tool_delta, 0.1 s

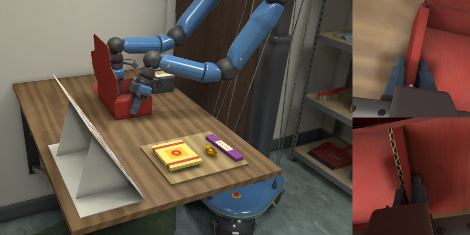R -242 722 1683, 0 100 0, -44 0 90, 6. L -147 704 1470, -35 92 -16, -45 -2 89, 22. Base. Camera 738, 2 44 90, 100 -5 0

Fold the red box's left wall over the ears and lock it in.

R499499511500499500495 L498495508502499501479 B500500501
